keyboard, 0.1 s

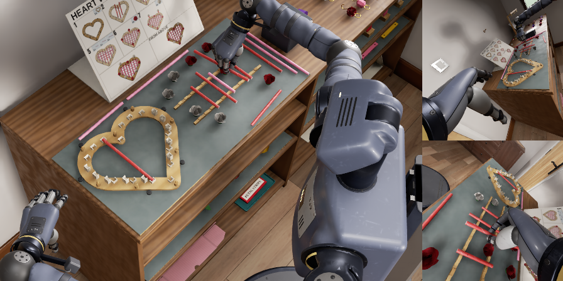R 138 1543 1296, 3 100 2, -67 4 -74, 0, tips 15 37 124, 16 55 125, 7 44 65, -9 41 57, -21 40 52. L -271 1373 685, 8 91 40, -8 40 -91, 96, tips 15 12 123, 21 -106 124, 4 -106 125, -13 -107 122, -28 -104 102. Camera 1621, 5 83 56, 100 -5 0

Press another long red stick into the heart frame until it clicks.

R> a16 s19 middle 0 1 -1
